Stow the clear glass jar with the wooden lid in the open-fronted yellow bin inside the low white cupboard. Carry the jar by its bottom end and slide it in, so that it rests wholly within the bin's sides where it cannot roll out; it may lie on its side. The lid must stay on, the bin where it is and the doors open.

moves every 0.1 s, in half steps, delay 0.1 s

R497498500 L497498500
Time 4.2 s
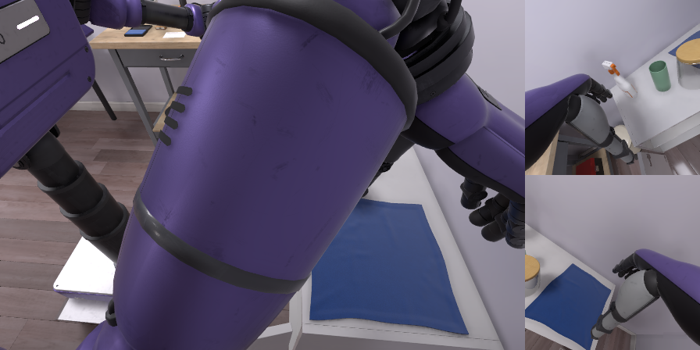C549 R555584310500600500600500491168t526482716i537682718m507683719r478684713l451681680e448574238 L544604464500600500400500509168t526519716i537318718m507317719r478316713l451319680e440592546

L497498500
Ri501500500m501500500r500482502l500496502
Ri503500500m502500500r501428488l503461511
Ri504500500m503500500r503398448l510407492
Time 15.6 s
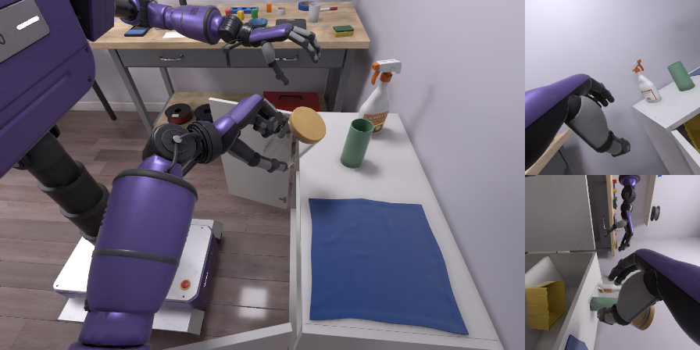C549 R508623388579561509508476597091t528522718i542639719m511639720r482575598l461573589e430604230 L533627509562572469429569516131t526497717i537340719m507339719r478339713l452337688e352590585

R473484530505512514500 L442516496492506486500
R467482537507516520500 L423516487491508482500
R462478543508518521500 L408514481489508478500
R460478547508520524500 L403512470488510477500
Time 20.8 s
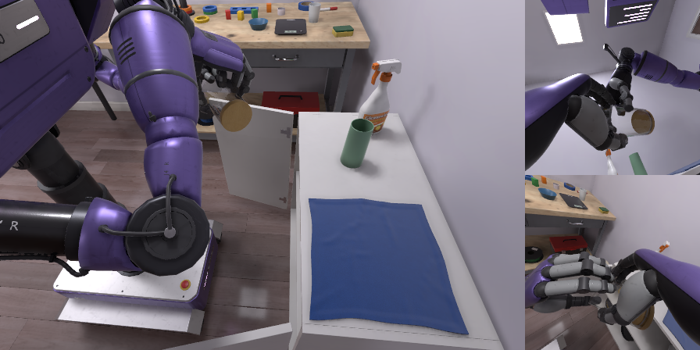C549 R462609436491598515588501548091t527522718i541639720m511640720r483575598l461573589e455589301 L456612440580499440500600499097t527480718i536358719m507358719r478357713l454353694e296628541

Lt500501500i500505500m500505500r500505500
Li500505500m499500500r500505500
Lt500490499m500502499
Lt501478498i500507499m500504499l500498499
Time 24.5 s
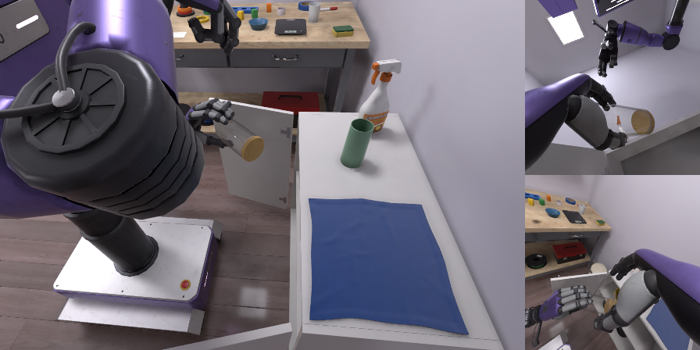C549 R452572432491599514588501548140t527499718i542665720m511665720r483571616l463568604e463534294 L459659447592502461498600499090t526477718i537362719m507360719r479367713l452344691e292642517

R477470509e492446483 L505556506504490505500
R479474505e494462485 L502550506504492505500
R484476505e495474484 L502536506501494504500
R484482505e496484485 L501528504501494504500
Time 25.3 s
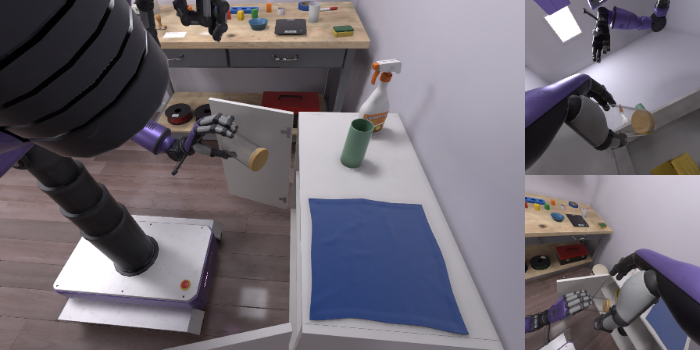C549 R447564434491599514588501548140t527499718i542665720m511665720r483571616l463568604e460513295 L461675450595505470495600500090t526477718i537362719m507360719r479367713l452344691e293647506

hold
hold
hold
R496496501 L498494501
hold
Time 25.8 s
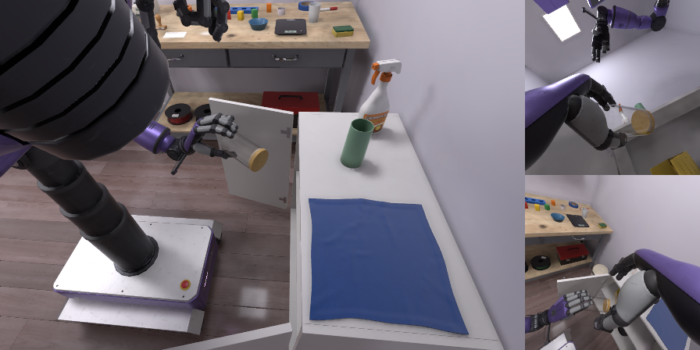C549 R447564434491598515588501548140t527499718i542665720m511665720r483571616l463568604e460513294 L461675450595506470494600501090t526477718i537362719m507360719r479367713l452344691e293647506

R496498501
hold
Lt504472496
L502498499
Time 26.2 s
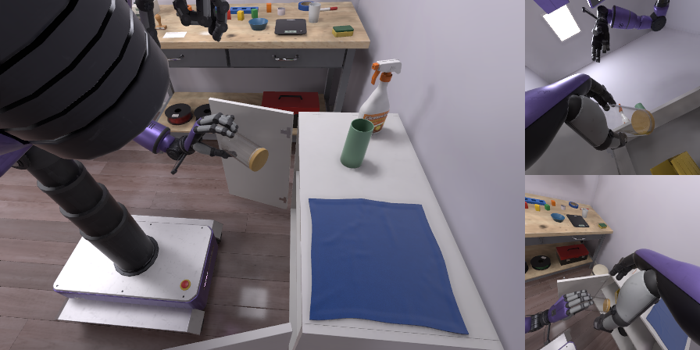C549 R446564434491598515588501548140t527499718i542665720m511665720r483571616l463568604e460513295 L461675450595506470494600501090t526477718i537362719m507360719r479367713l452344691e293647507

L519506496499498498500
L540516493500496500500
L557522490500496500500
L569526489501494502500
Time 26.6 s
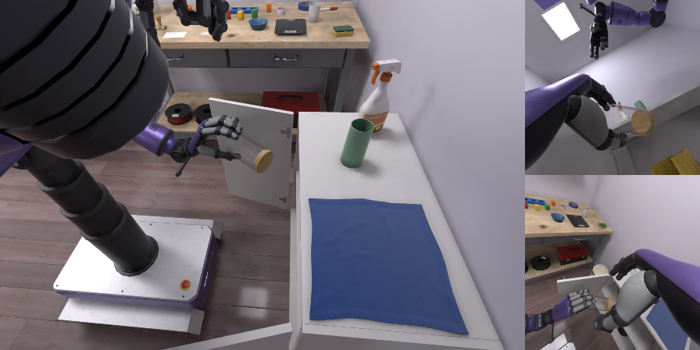C549 R446564434491598515588501548140t527499718i542665720m511665720r483571616l463568604e460513295 L467678449596506472494600501090t528477717i537362719m507361719r479367713l452344691e296649504

L575530487501494502500
L576532486502494503500
L579532486502494503500t501472497e583536488
L579532486502494506500e587532493
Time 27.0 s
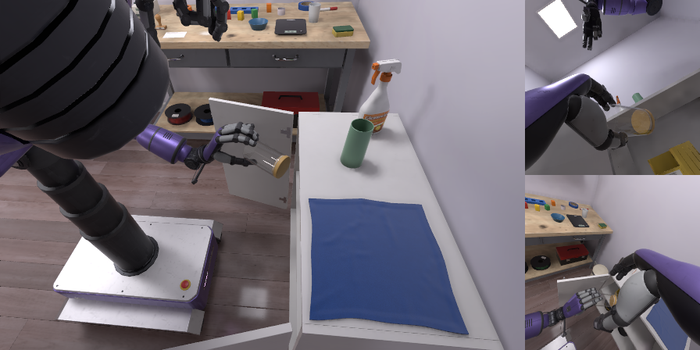C549 R446564434491598515588501548140t527499718i542665720m511665720r483571616l463568604e460513295 L485685446597506476494600501090t528477717i537362719m507361719r479367713l452344691e311658497

L579532486502494506500e587528493
L579530486504494505500e590524493
L580532488504492505500e586522478
L579532486503494508500
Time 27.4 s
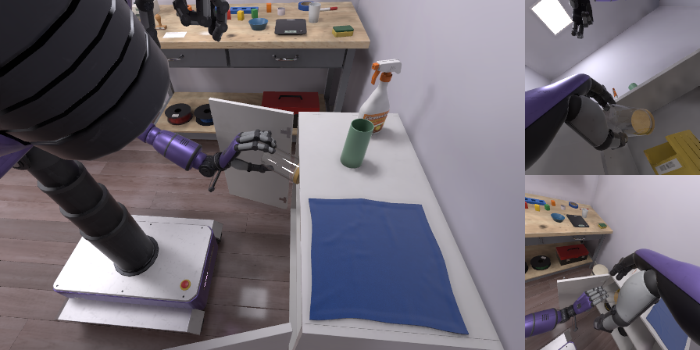C549 R446564434491598515588501548140t527499718i542665720m511665720r483571616l463568604e460514295 L503693443598507481493600502090t527477718i537362719m507361719r479367713l452344691e330665495

L576530486503494508500
L573528488502494506500
L568526487502494506500
L562522486503496508500
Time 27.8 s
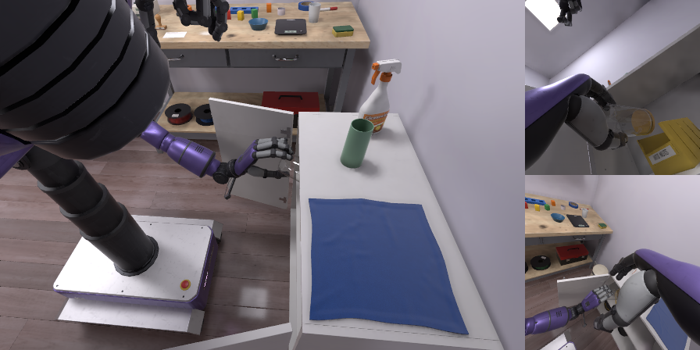C549 R446564434491599515588501548140t527499718i542665720m511665720r483571616l463568604e460513295 L521701441599508486492600502090t527477718i537362719m507361719r479367713l452344691e347669487

L556510481508500514500
L552500476513504520500
L548494474514506522500
L544496472513506520500
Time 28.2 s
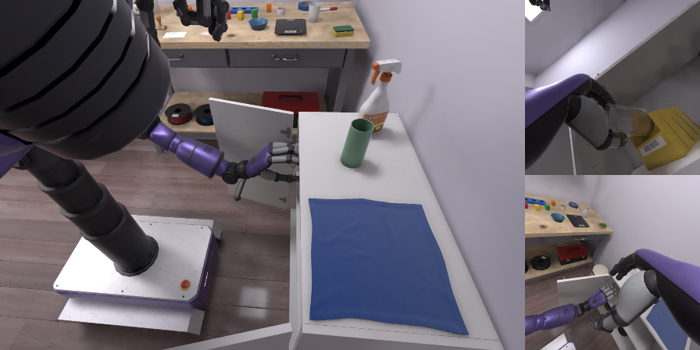C549 R446564434491598515588501548140t527499718i542665720m511665720r483571616l463568604e460514295 L535705436597519486482598509090t527477718i537362719m507361719r479367713l452344691e357669484

L540500473510506517500
L538502474510506513500
L535504477507504510500
L531504477505504506500
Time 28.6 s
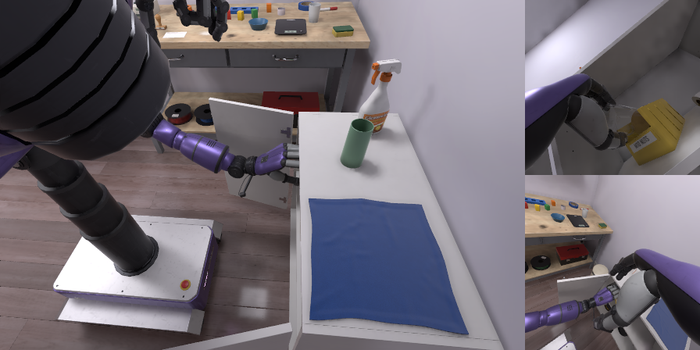C549 R446564434491598515588501548140t527499718i542665720m511665720r483571616l463568604e460514295 L545707430593534484469593519090t527477718i537362719m507361719r479367713l452344691e360669486

L525508479504504505500
L521508482504502505500
L516508485
L513506488501500502500
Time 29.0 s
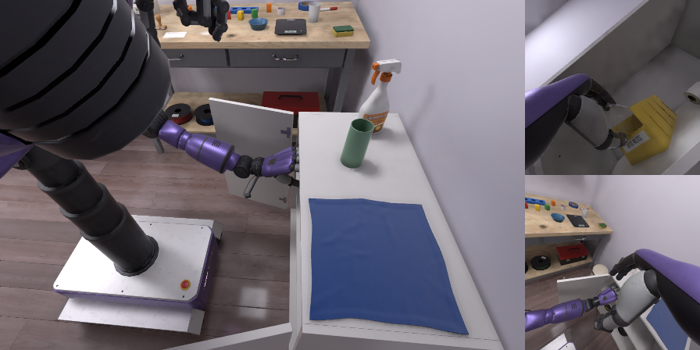C549 R446564434491598515588501548140t527499718i542665720m511665720r483571616l463568604e460513295 L551711425590540484464590523090t527477718i537362719m507361719r479367713l452344691e367668484

L508504491502502503500
L505502494t501478498i499511499m500507499
L502498496t500493500i500504500m500502500
Lt500501500i500499500m500499500r500499500l500499500
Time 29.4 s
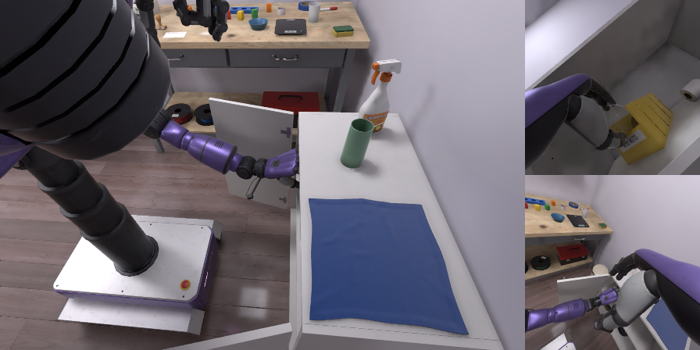C549 R446564434491598515588501548140t527499718i542665720m511665720r483571616l463568604e460514295 L554712423589542484462589524090t527478718i537362719m507361719r479367713l452344691e370668483

Lt500502500i500498500m500498500r500497500l500498499
Lt500502500i500496500m500497500r500496500l500496499
Lt500503500i500496500m500496500r500495500l499494498
Lt500509500i500489500m500490500r500483500l499489496
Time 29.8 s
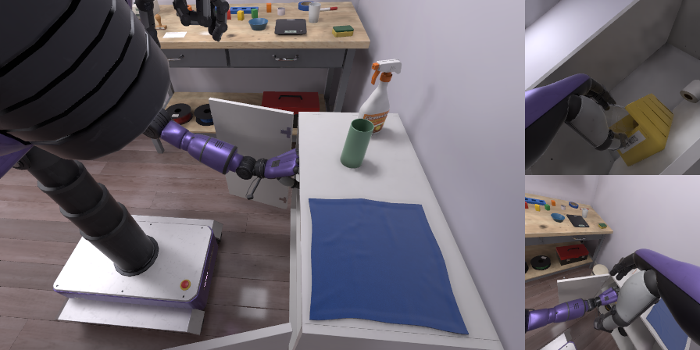C549 R446564434491598515588501548140t527499718i542665720m511665720r483571616l463568604e460514295 L554712423589542483463590524096t527481718i537359719m507358720r479364713l452343691e370668483

Lt500507500i500491500m500492500r500485500l500494498
Ll500498499
Lt499500500l500503501
Ll500504502
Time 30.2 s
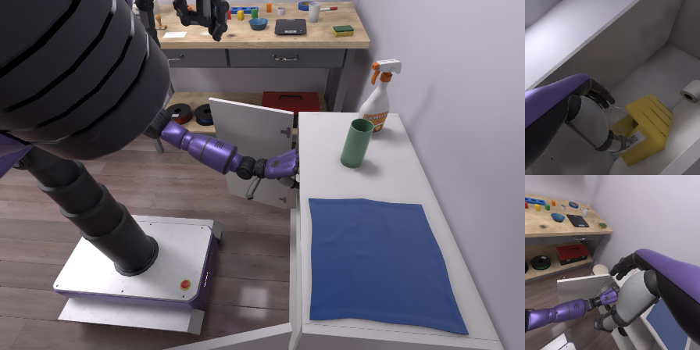C549 R446564434491598515588501548140t527499718i542665720m511665720r483571616l463568604e460514295 L554712423590541483463590524113t527488718i537349719m507349719r479348713l452336688e370668483

Ll500505502
Ll500506502
Ll500504501
hold
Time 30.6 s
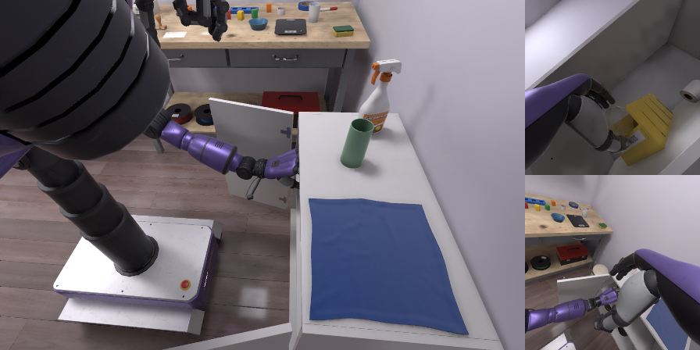C549 R446564434491598515588501548140t527499718i542665720m511665720r483571616l463568604e460514295 L554712423589542483463590524112t526488718i537349719m507349719r479348713l453346692e370668483

hold
Ll499497499
Ll499497499
L497500500l499497499
Ll498493498
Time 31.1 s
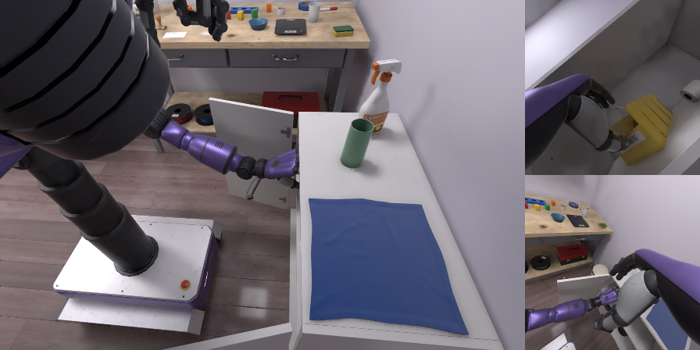C549 R446564434491598515588501548140t527499718i542665720m511665720r483571616l463568604e460514295 L553712423589541483463590524112t526488718i537349719m507349719r479348713l454352693e370668483

hold
hold
L486490505499498498500l499497499
L472482513496498498500l499497499
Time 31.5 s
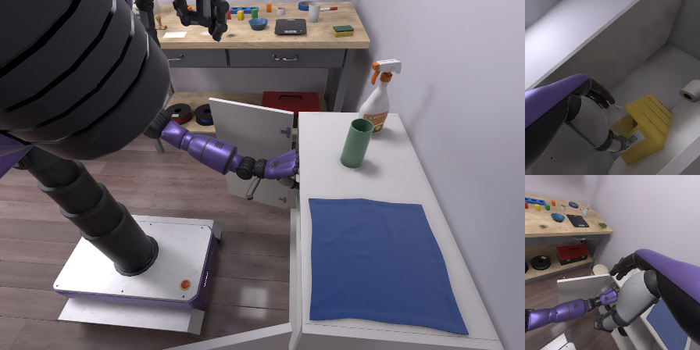C549 R446564434491598515588501548140t527499718i542665720m511665720r483571616l463568604e460514295 L553712423590541484463590524112t526488718i537349719m507349719r479348713l453349693e370668483

L457476519493498498500
L456472525491498494500l500497499
L471468529484494492500
L492462533476492488500
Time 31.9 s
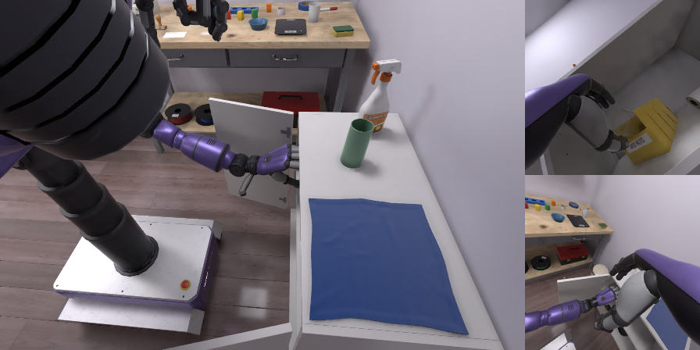C549 R446564434491598515588501548140t527499718i542665720m511665720r483571616l463568604e460514295 L545707428591539483464592518112t526488718i537349719m507349719r479348713l454351693e361669485

L503464530472490486500l498493498
L509470526473490487500
L519486508478490491500
L525498494485490494500l499497499
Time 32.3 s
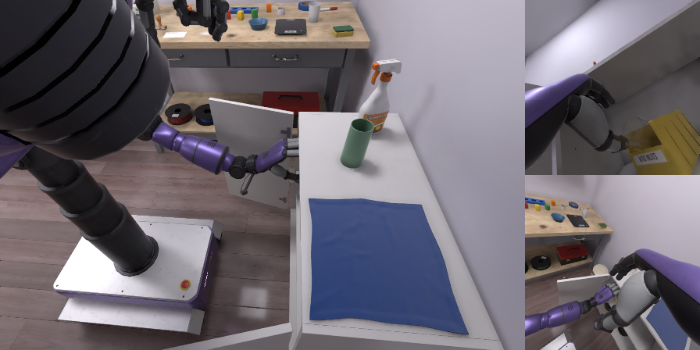C549 R446564434491598515588501548140t527499718i542665720m511665720r483571616l463568604e460514295 L546699434595527482472596496112t526488718i537349719m507349719r479348713l453349693e360669481

L525506487492492496500l499497499
L522506483497494500500
L522508483l499497499
L521508482502496503500
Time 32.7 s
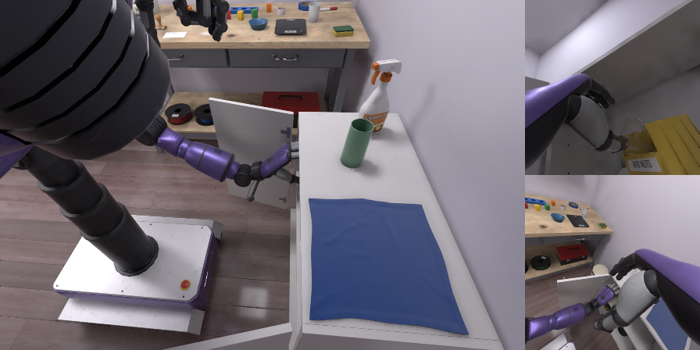C549 R446564434491598515588501548140t527499718i542665720m511665720r483571616l463568604e460514295 L552701431596522485476596489112t526488718i537349719m507349719r479348713l453351693e368669473

L520508483
L518506484l499492498
L516506485500498503500
L516504488l499496499
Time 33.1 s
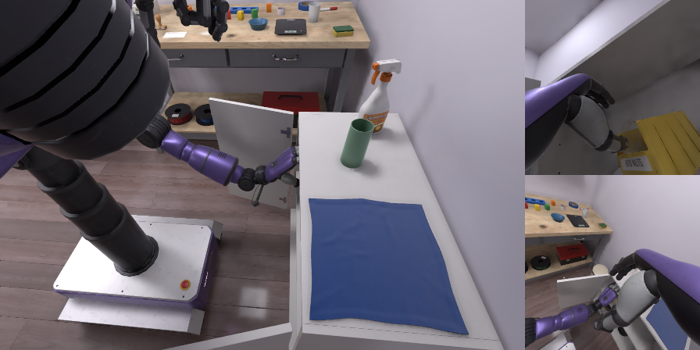C549 R446564434491599515588501548140t527499718i542665720m511665720r483571616l463568604e460513295 L556703428596523487475596489112t526488718i537349719m507349719r479348713l453349693e374669468

L514502489l499496499
L510502490t501500500
L505500494
L499498498500498500500
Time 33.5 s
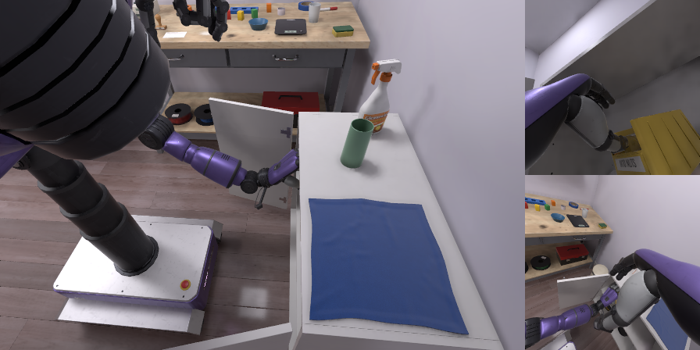C549 R446564434491598515588501548140t527499718i542665720m511665720r483571616l463568604e460514295 L559704426596524488475596489112t526487718i537349719m507349719r479348713l452344691e378668465

hold
hold
L488496507
L475492516
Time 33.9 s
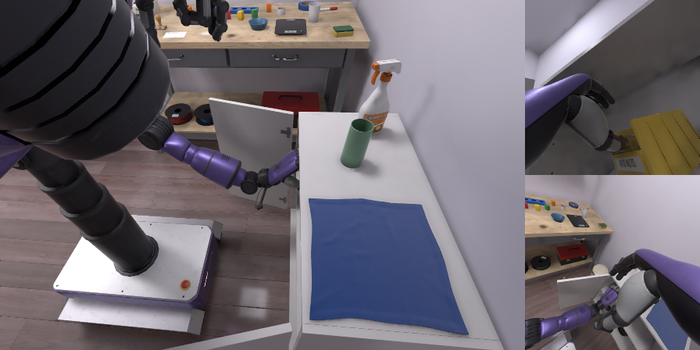C549 R446564434491598515588501548140t527499718i542665720m511665720r483571616l463568604e460514295 L559704426596524488475596489112t526488718i537349719m507349719r479348713l452344691e378668464

L459492523
L451492524
L436494525
L426496525e453502527
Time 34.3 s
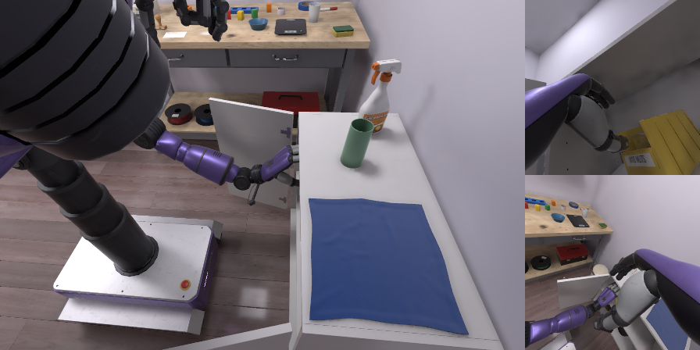C549 R446564434491598515588501548140t527499718i542665720m511665720r483571616l463568604e460514295 L550703431596525488474596489112t526488718i537349719m507349719r479348713l452344691e368669468

L421498524
L419498522499500496500t500504500i500495500m500496500r500495500l500496499
L423500520t500512500i500487500m500487500r500487500l500489496
L429500518t500518500i500484500m500482500r500482500l500487495
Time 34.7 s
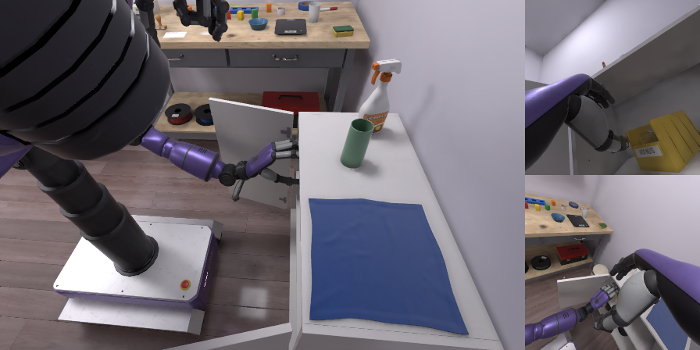C549 R446564434491598515588501548140t527499718i542665720m511665720r483571616l463568604e460514295 L532703436596526488473596489118t526490718i537346720m507346720r478345713l452342690e350670474

L438500516i500487500l500489495
L444500515
L451498511
L458500511
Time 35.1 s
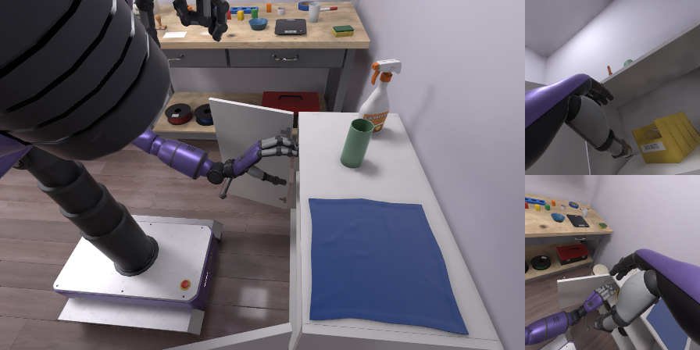C549 R446564434491598515588501548140t527499718i542665720m511665720r483571616l463568604e460514295 L519703439596525488473596489150t526506718i537330720m507330719r478329713l453333687e337669478

L467500509
L473500507
L485498504
hold
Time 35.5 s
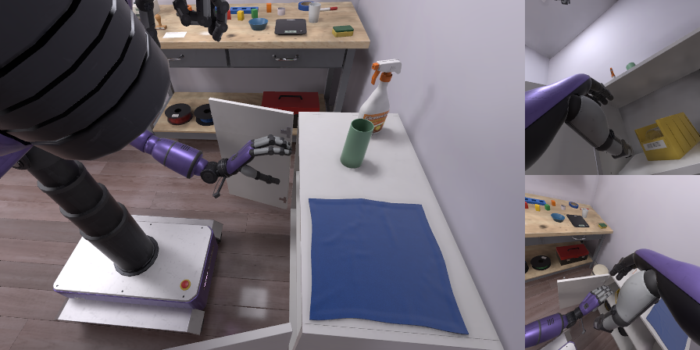C549 R446564434491598515588501548140t527499718i542665720m511665720r483571616l463568604e460514295 L512703441596525488474596489150t526506718i537330720m507330719r478329713l453333687e331667480

hold
hold
L497498500
hold
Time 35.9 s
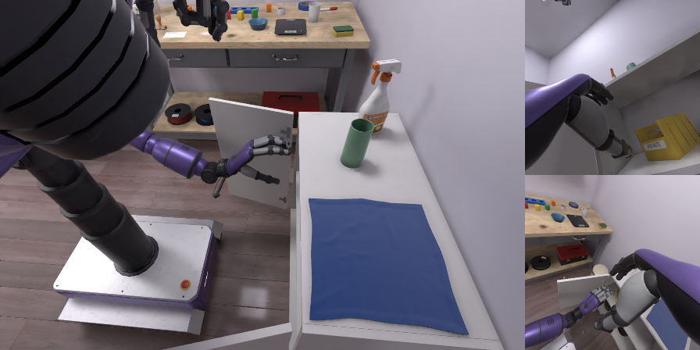C549 R446564434491598515588501548140t527499718i542665720m511665720r483571616l463568604e460514295 L512703441596524488475596489150t526506718i537330720m507330719r478329713l453333687e331667480

hold
hold
hold
hold
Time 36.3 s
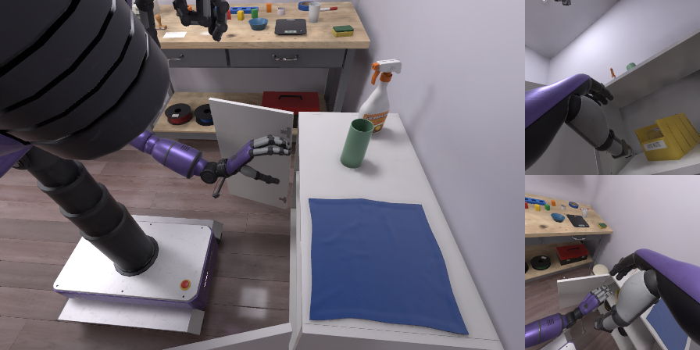C549 R446564434491598515588501548140t527499718i542665720m511665720r483571616l463568604e460513295 L512703441596524488475596489150t526506718i537330720m507330719r478329713l453333687e331667480

hold
hold
hold
hold
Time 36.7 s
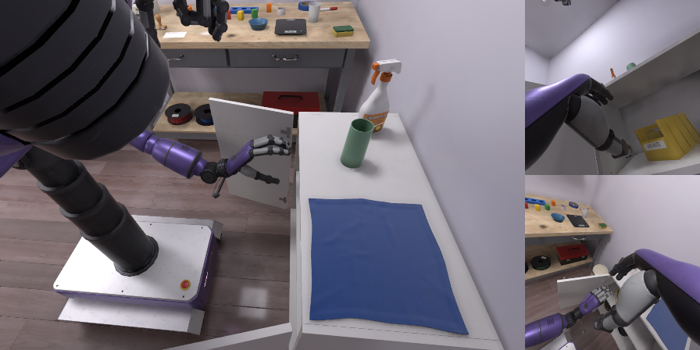C549 R446564434491598515588501548140t527499718i542665720m511665720r483571616l463568604e460513295 L512703441596524488475596489150t526506718i537330720m507330719r478329713l453333687e331667480

done
